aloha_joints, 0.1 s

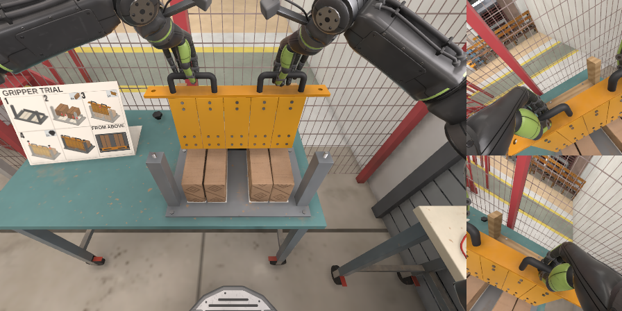R joints 89 34 -67 93 63 -85 58, 578 -115 403, 1 17 -99, 100 -1 1, 0, tips 16 46 122, 22 55 124, 4 48 124, -12 51 121, -27 62 109. L joints 107 35 -90 91 77 -71 62, 580 101 415, 1 -18 -98, -100 1 -1, 7, tips 15 -37 124, 21 -60 125, 4 -58 125, -13 -59 121, -29 -60 109. Torso joints 456. Base. Head 0 50. Camera 97 0 681, 64 0 -77, 0 -100 0
[1.861, 0.604, -1.574, 1.580, 1.344, -1.238, 1.084, 0.07, 0.015, -0.037, 0.124, 0.021, -0.060, 0.125, 0.004, -0.058, 0.125, -0.013, -0.059, 0.121, -0.029, -0.060, 0.109, 1.558, 0.593, -1.165, 1.616, 1.105, -1.484, 1.015, 0.00, 0.016, 0.046, 0.122, 0.022, 0.055, 0.124, 0.004, 0.048, 0.124, -0.012, 0.051, 0.121, -0.027, 0.062, 0.109, 0.456, 0.000, 0.000, 0.000, 0.000, 0.872]

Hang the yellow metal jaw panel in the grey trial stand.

[1.858, 0.590, -1.575, 1.553, 1.344, -1.236, 1.076, 0.00, 0.019, -0.070, 0.107, 0.020, -0.043, 0.118, 0.004, -0.051, 0.121, -0.012, -0.055, 0.120, -0.027, -0.058, 0.109, 1.561, 0.580, -1.170, 1.589, 1.101, -1.481, 1.005, 0.00, 0.019, 0.072, 0.107, 0.020, 0.041, 0.118, 0.005, 0.041, 0.121, -0.012, 0.049, 0.120, -0.026, 0.060, 0.108, 0.457, -0.022, 0.002, -0.001, 0.001, 0.872]
